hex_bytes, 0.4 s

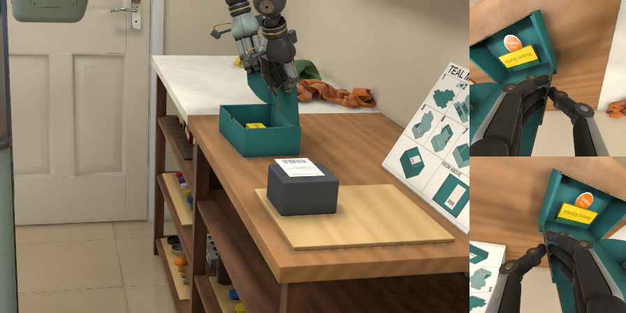R 144 427 1837, 23 93 29, -63 -9 77, 0, tips 0 -10 145, 23 5 145, 0 6 146, -23 8 147. L 82 426 2070, 34 93 -14, 15 9 98, 0, tips 0 8 145, 23 -6 146, 0 -7 147, -23 -9 146. Base. Camera 1489, 2 32 95, 100 -5 0

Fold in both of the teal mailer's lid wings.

86D8FA84B8955B9D63FFF8008008008007ED7EB8008008008008008008697138587645B02C3FEE8008008008008008008008008008007F180C800800800
